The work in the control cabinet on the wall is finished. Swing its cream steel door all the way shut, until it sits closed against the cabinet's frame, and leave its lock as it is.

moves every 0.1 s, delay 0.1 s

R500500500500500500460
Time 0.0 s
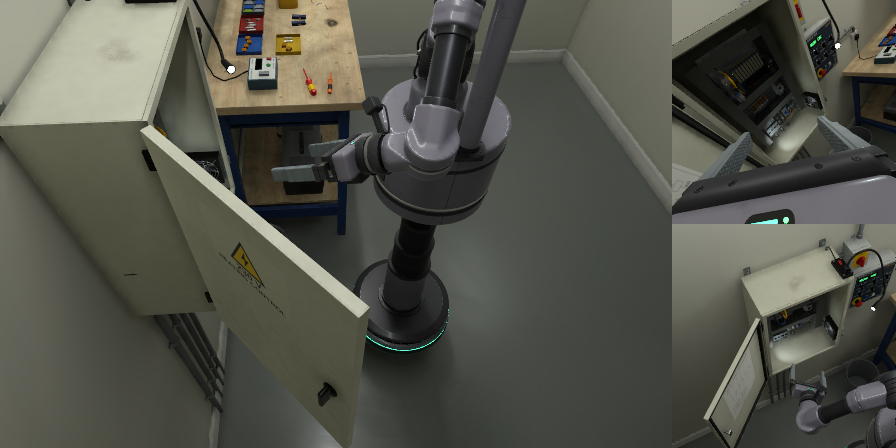C551 R481646403418545536550526583110e553567441

R498496494500495500460
R495491486501488499460
R494488482502484498500
R493487480502483499500
R492486480501482499460
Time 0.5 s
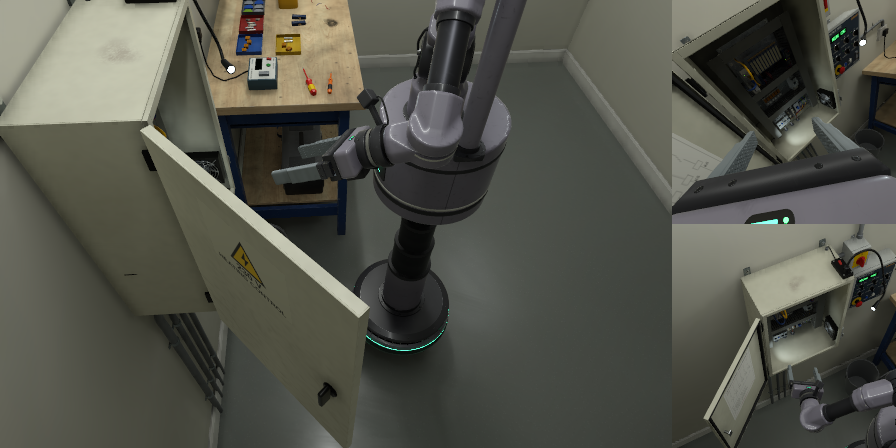C551 R479642397413545521535523591083e554565444

R492487480501482499460
R492487481502482500460
R493486481502482501460
R494486480502483501460
R495485481502483501470
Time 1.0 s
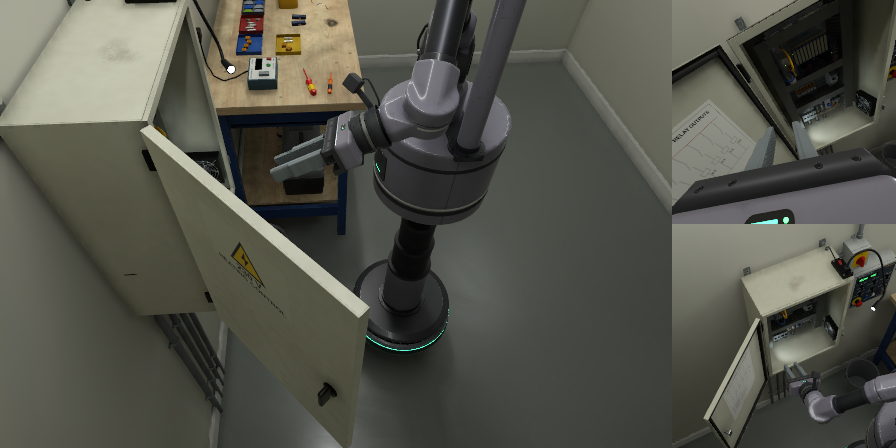C551 R475634386411545493502519598030e555560454

R495485481502482501500
R496484481501482501500
R497484481501482502500
R498484481501482503500
R500483481501483503500
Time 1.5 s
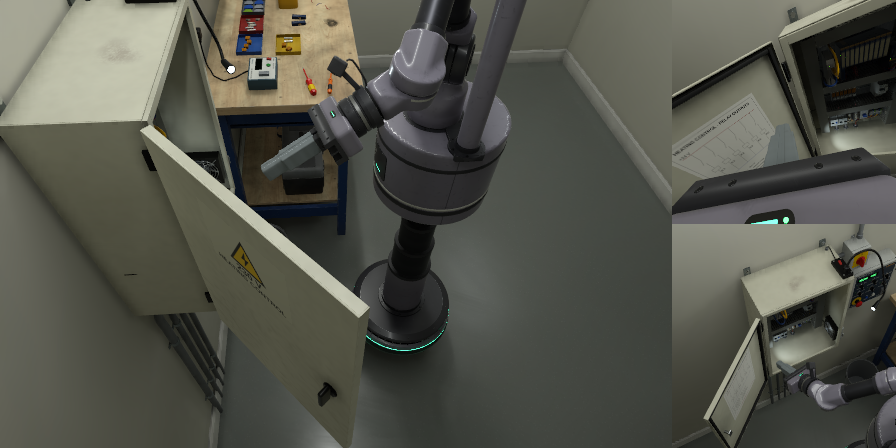C551 R473626375416543466470515594000e555557462

R501482481501482503500
R502480480501482503500
R503479480500483503500
R505478479500482503500
R506478478500482503500
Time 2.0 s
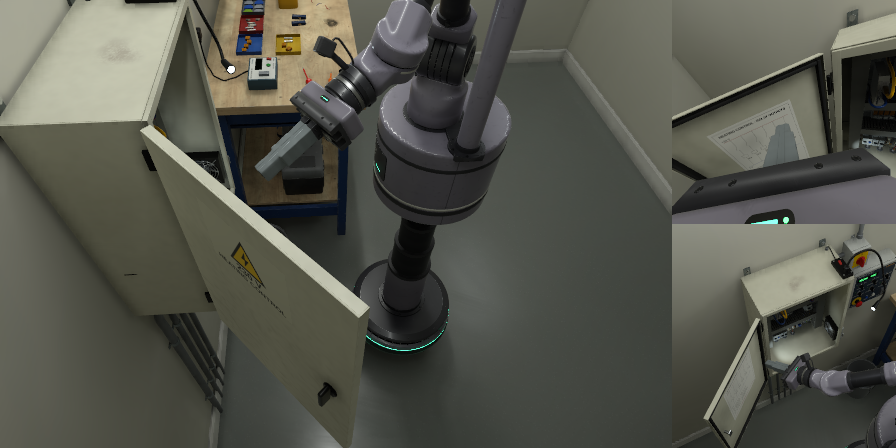C551 R474615364429540442440510579000e555555468

R506476478500482503500
R507475477500482502500
R507473477501482502500
R506473476502482502500
R504473474503483501500
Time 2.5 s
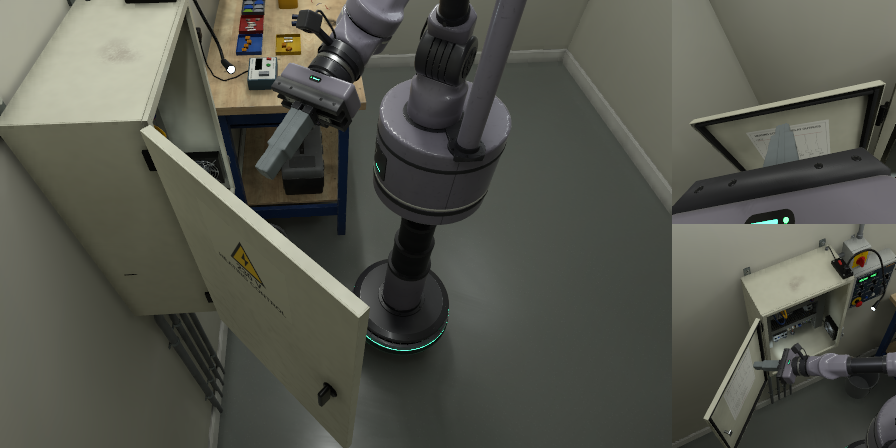C551 R478603352451538422417505555000e554555470

R501473472504483500500
R497477469505484500500
R492481465506485500500
R489489462507486500500
R488498460506488499500
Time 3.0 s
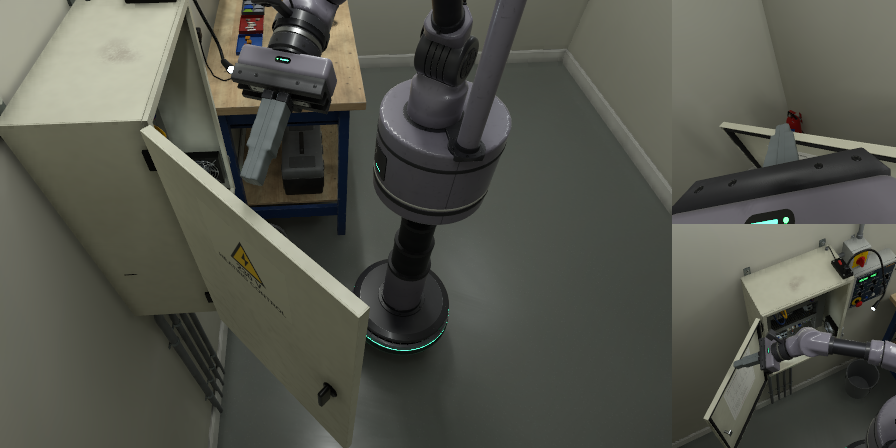C551 R477591335475547415404500528000e543560459

R491506461505489499500
R496514464505489500500
R502521470505490500500
R507526477505490499500
R509527485505491500500
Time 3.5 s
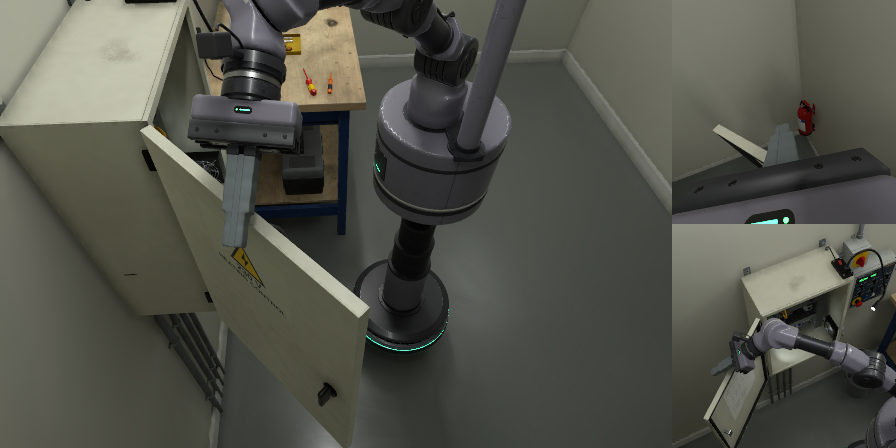C551 R475598317493558419400499508000e525583434

R509524492504492500500
R508516497503495500500
hold
R501503498
hold
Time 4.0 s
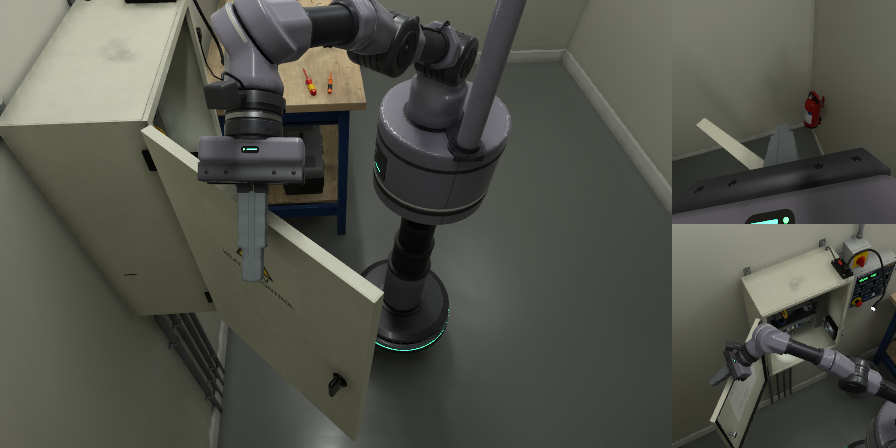C551 R479607314500563422400498498000e520597426

hold
hold
R508498503501498500500
R515496507502497499500
R520494512502497499500
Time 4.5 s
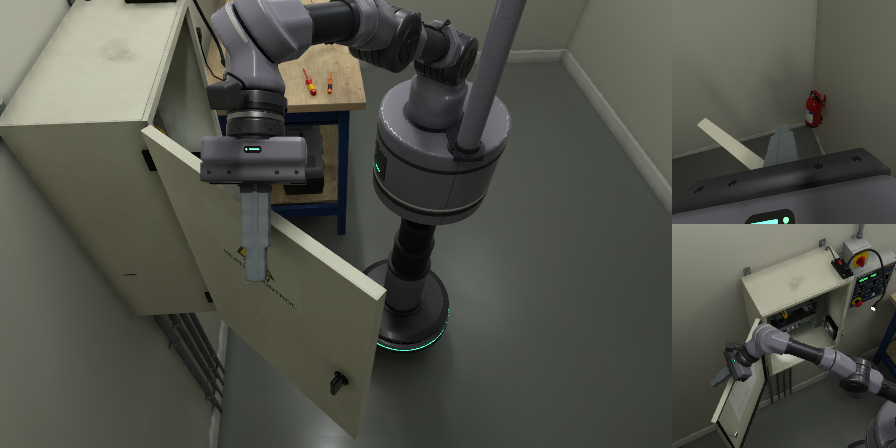C551 R481607314502564423400499496000e521595426

R522495516502497500500
R524496520502498500500
R526499523
R527500529501502499500
R528501535501504499500
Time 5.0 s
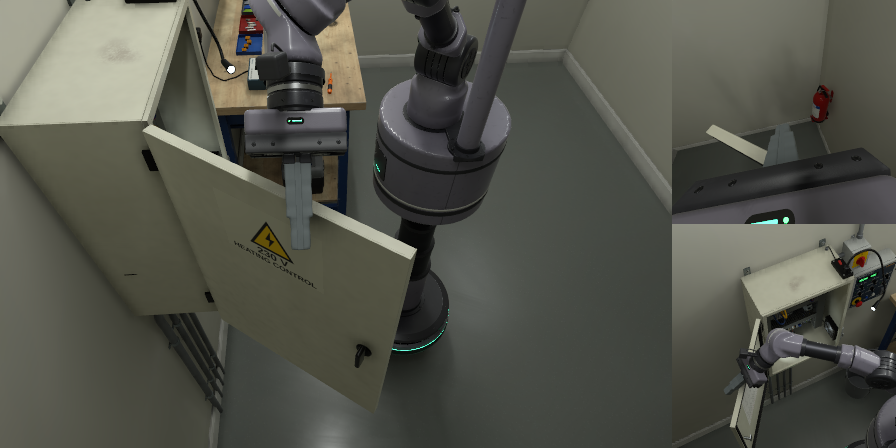C551 R493604325504565424400499494000e532574440

R529501541501506499500
R527502545500508499500
R522502548500510499500
R519502550500511499500
R515501550500513499500
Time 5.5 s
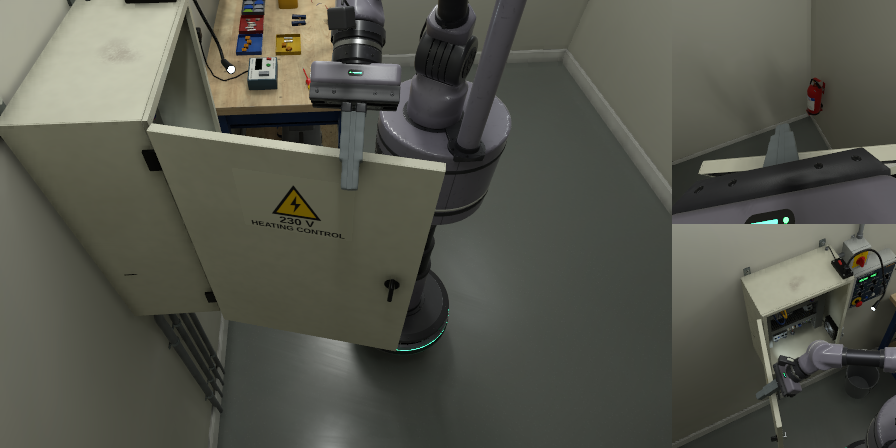C551 R507604349493563423400501509000e551556466

R512501551500514500500
R507501553501514500500
R502502554502513499500
R497502554502512499500
R493502554502512500500
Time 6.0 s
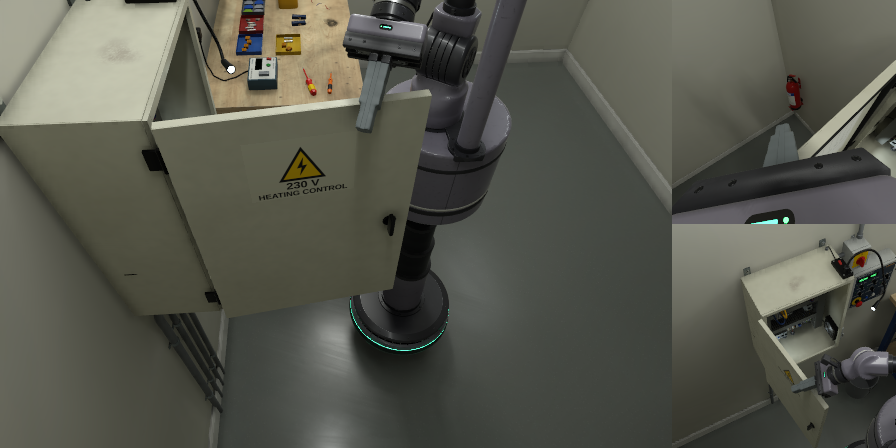C551 R511604378475562426406502534000e569553494

R488501554503512500500
R484502554504512499500
R479502552504512499500
R475502551503513499500
R471503549503513499500
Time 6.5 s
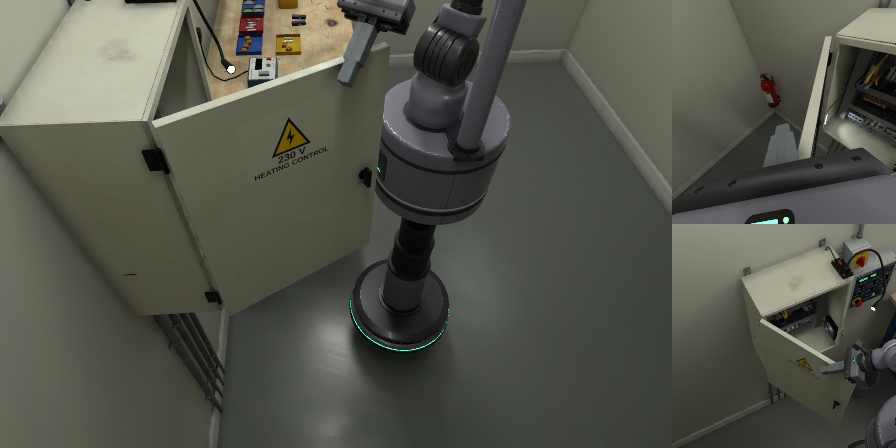C551 R503604408460564435415501553000e584558509

R467503547503513500500
R463503544503514500500
R460503543503515499500
R456504540502516499500
R453504537502516500500
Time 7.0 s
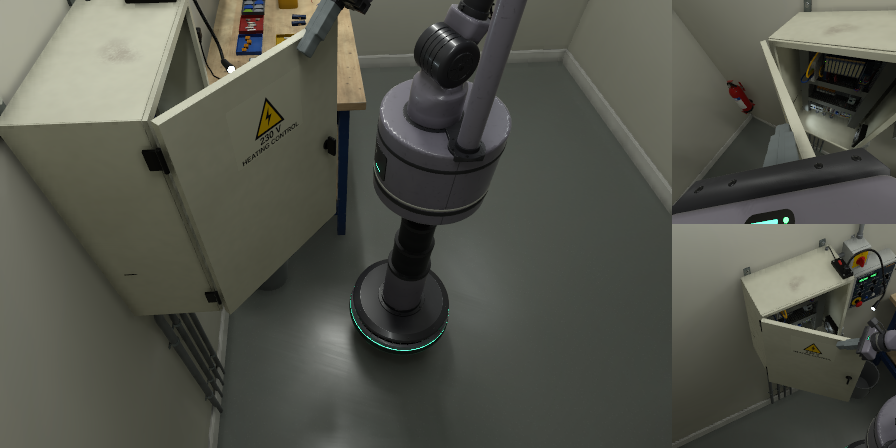C551 R484606432446567449431500572000e593559501

R451504534502516501500
R449504529501516501500
R450505524500515501500
R452504519499513502500
R457503514499510503500
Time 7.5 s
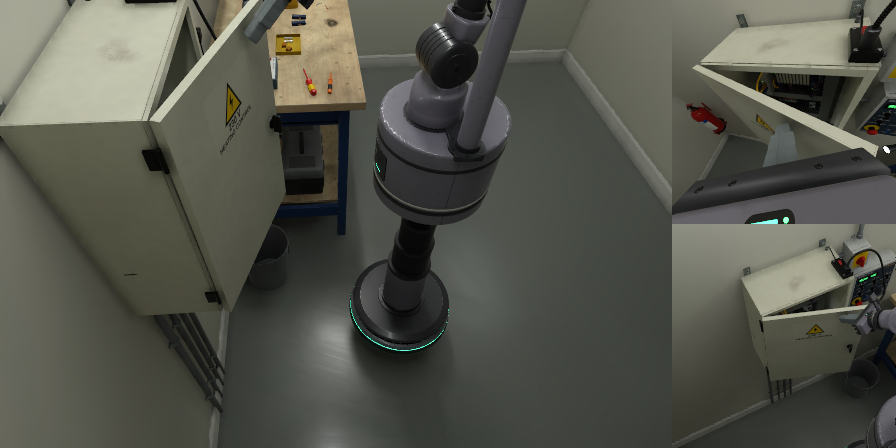C551 R458608447434567465453500588000e581555492

R462502510499508503500
R468502507499506502500
R473502504499505502500
R477501503
R481501502499502501500
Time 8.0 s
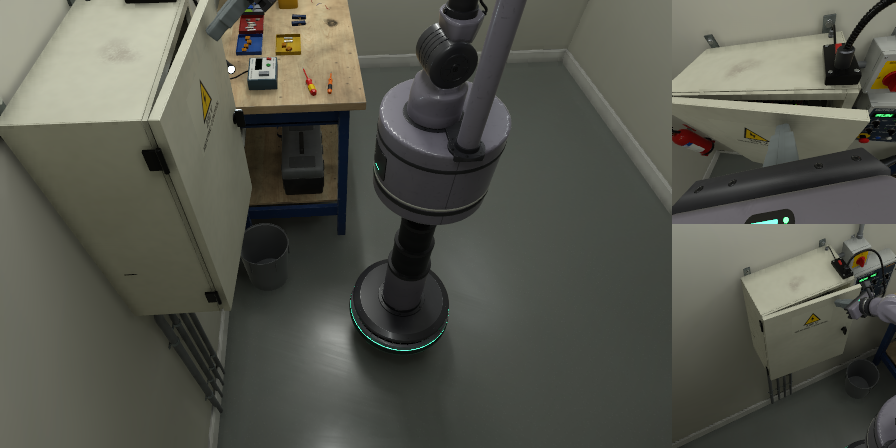C551 R440609451429564472463500593000e567553488

R484501501
R487500500500501501500
R492500500500501501500
hold
hold
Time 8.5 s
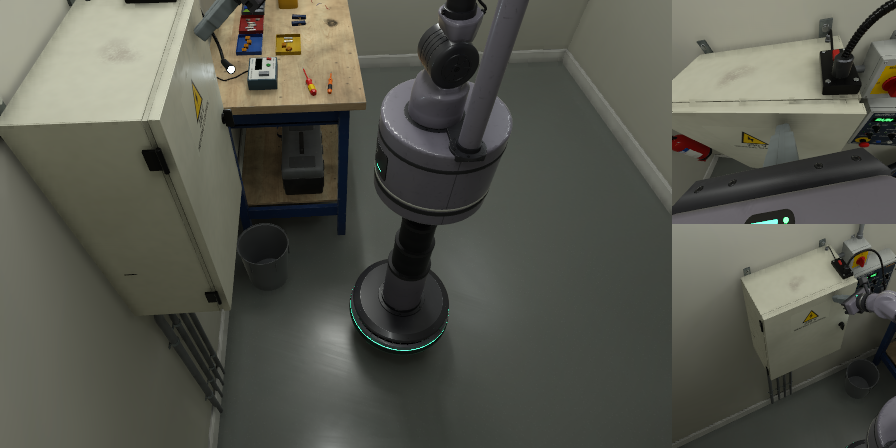C551 R435609451428564473465500594000e560553486

R503497501
R515494501500499501540
R530491502500497501540
R540487502500497500540
R542488502500497499540
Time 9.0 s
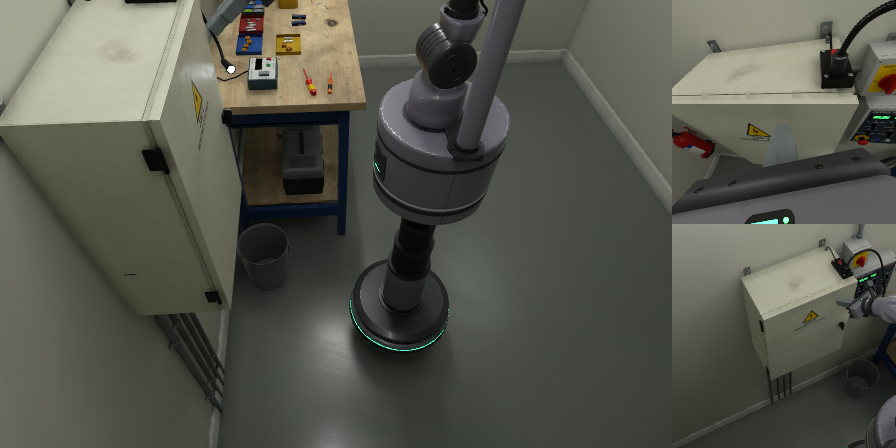C551 R444606452428562471463500593003e569553488

R538489502500497499540
R532491502500497499540
R526493501500498499540
R514496500500499499535
R504499500
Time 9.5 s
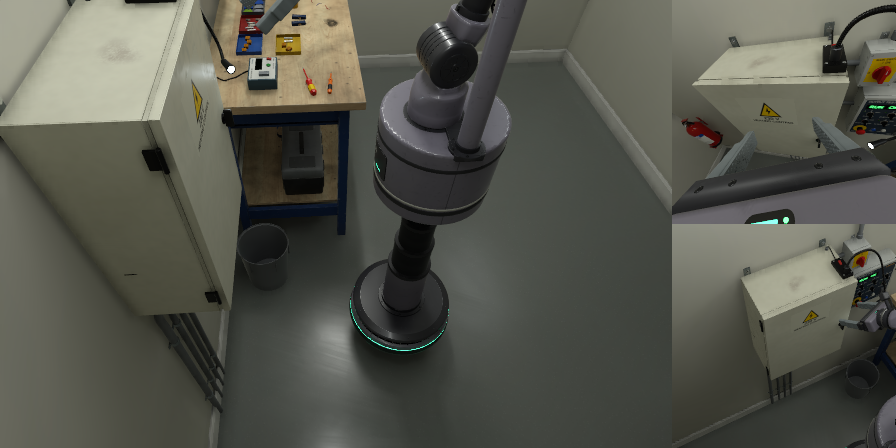C551 R462601453429562468459500591105e588556492

hold
hold
hold
R500500500
hold
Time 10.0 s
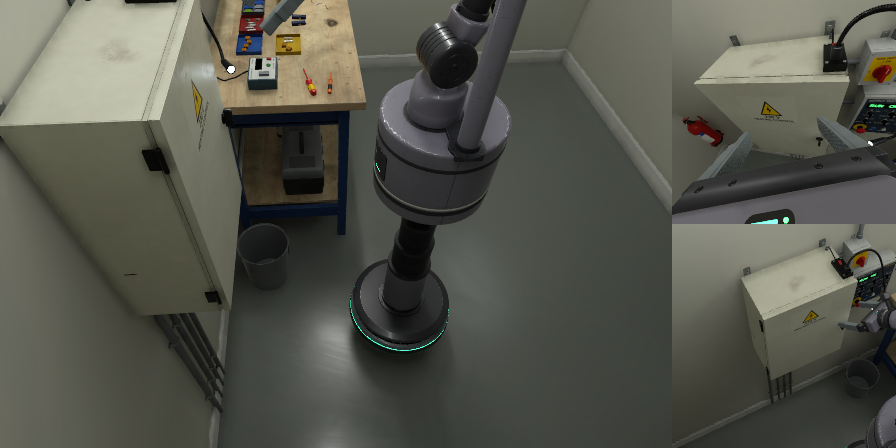C551 R463601453429563467458501591110e589556492

hold
hold
hold
hold
hold
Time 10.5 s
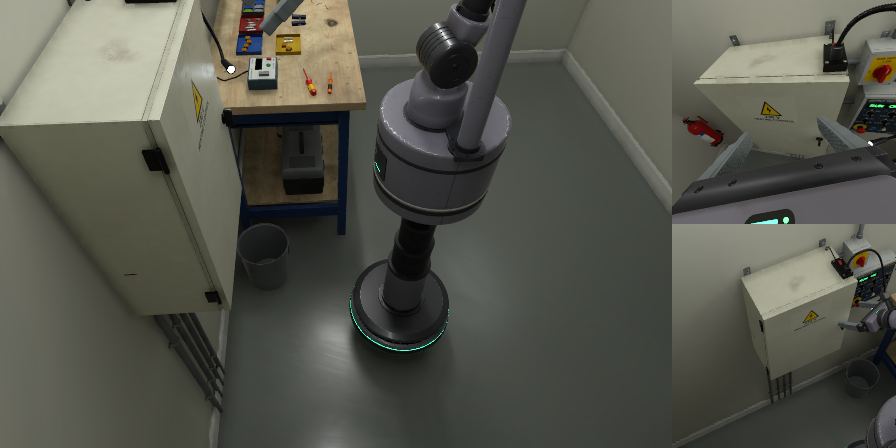C551 R462601453430563467458501591110e588556492

hold
hold
hold
hold
hold
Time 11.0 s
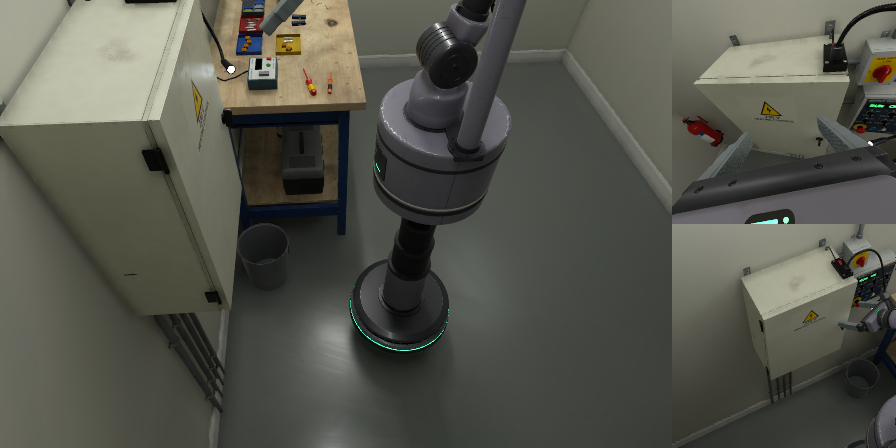C551 R462601453430563467458501591110e588556492

done
